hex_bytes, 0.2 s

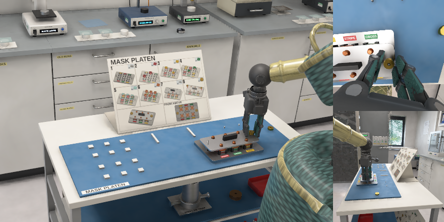R 380 894 1599, -1 100 1, 100 1 7, 30. Camera 963, 3 46 89, 100 -6 0

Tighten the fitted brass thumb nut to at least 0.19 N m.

8058057FF8027F83FFBA8
